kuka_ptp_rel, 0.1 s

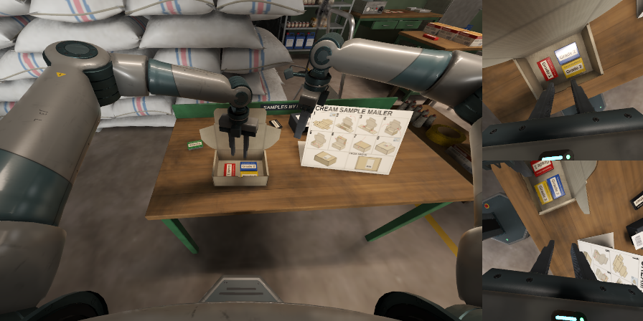R joints 99 40 -93 98 97 -92 -3, 627 -219 272, 0 0 -100, 87 -49 0, 40. L joints 100 14 -109 93 99 -73 61, 605 8 176, 1 -1 -100, -25 -97 0, 40. Torso joints 749. Base. Head 0 49. Camera 135 -1 671, 66 0 -76, 0 -100 0

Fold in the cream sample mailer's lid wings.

R: PTP_REL {A1 -0.14, A2 -1.16, A3 0.34, A4 -1.08, A5 -0.39, A6 -0.07, A7 -4.03}
L: PTP_REL {A1 0.54, A2 0.92, A3 0.31, A4 -0.04, A5 0.44, A6 -1.05, A7 -4.52}
